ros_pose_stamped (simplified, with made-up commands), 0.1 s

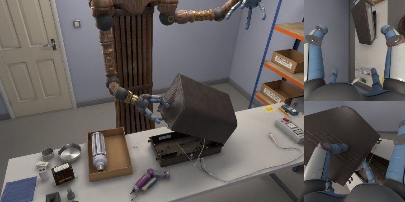R 733 -12 346, 49 82 -30, 0 -35 -94, 68, tips 0 -42 179, 146 0 157, 1 45 180, -146 0 157. L 524 596 807, 51 -51 -69, -78 -61 -13, 195, tips 0 110 179, 110 0 179, 0 -110 179, -110 0 179. Camera 1811 -453 1197, -79 26 -55, 31 95 1
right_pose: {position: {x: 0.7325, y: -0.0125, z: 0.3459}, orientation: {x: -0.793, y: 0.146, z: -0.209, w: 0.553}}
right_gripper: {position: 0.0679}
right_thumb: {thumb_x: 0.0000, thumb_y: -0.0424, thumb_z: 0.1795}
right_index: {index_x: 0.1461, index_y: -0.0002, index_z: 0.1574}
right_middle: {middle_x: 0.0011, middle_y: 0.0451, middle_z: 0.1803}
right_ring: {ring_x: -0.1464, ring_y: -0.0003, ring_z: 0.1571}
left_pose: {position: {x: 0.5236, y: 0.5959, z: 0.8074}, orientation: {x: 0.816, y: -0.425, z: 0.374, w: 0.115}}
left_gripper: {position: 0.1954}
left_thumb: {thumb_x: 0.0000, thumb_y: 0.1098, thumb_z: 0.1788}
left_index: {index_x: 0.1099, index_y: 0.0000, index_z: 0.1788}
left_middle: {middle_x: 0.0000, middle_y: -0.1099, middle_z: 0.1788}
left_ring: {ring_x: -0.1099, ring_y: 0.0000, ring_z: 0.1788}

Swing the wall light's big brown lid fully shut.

right_pose: {position: {x: 0.7334, y: -0.0224, z: 0.3301}, orientation: {x: -0.780, y: 0.151, z: -0.206, w: 0.571}}
right_gripper: {position: 0.0605}
right_thumb: {thumb_x: 0.0000, thumb_y: -0.0459, thumb_z: 0.1795}
right_index: {index_x: 0.1453, index_y: -0.0002, index_z: 0.1573}
right_middle: {middle_x: -0.0002, middle_y: 0.0376, middle_z: 0.1774}
right_ring: {ring_x: -0.1469, ring_y: -0.0003, ring_z: 0.1575}
left_pose: {position: {x: 0.5231, y: 0.5967, z: 0.8071}, orientation: {x: 0.816, y: -0.425, z: 0.374, w: 0.115}}
